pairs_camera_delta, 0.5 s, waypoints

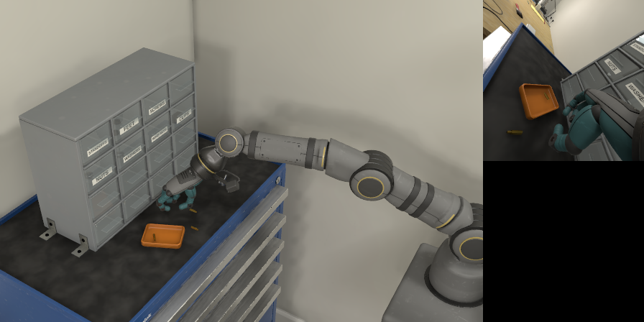R -157 113 1361, -23 75 62, -91 6 -41, 11, tips 15 23 90, 14 56 92, 5 36 61. Camera 922, 1 -82 -58

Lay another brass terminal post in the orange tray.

position x=+39 y=-13 z=+45 rotation rx=-2.8 ry=-2.6 rz=-8.0 grip=+1 thumb thumb_x=+0 thumb_y=+0 thumb_z=+0 index index_x=+0 index_y=+0 index_z=+0 middle middle_x=+0 middle_y=+1 middle_z=+1
